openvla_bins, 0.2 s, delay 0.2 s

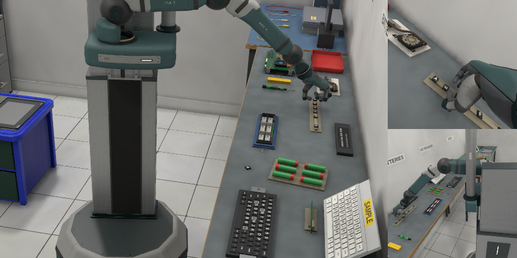R 466 -104 2145, -3 81 59, 99 8 -7, 15, tips 18 26 106, 17 68 108, 6 43 74. Base. Camera 922, 4 -88 -47

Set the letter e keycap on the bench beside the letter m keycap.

129 130 130 128 129 126 39 128 128 128 128 128 128 128 128 128 128 128 128
